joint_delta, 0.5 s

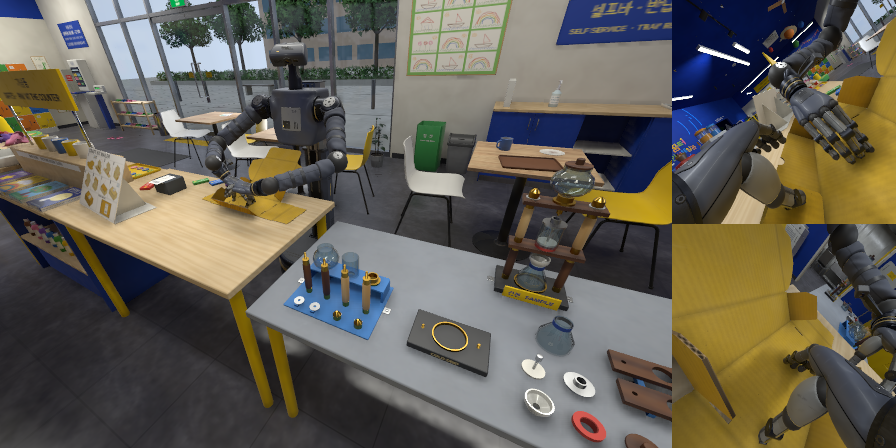R joints 49 36 -64 91 92 -69 -63, 469 -85 795, 0 3 -100, -23 97 3, 96, tips 15 -11 123, 21 101 126, 4 101 124, -13 103 121, -28 101 104. L joints 53 29 -67 73 130 -46 -81, 564 -4 854, 5 -57 -82, -8 82 -57, 75, tips 17 -3 125, 21 -92 126, 4 -92 125, -12 -93 122, -27 -91 109. Torso joints 669. Base. Camera 1359 948 1394, -75 -42 -51, -47 88 -4

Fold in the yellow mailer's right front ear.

R491498500485507503483498t500504501i500501500m500501500r500500500l500501500 L498525502536497505516501t497501499i500500500m500501500r500500500l499497498 B500500500
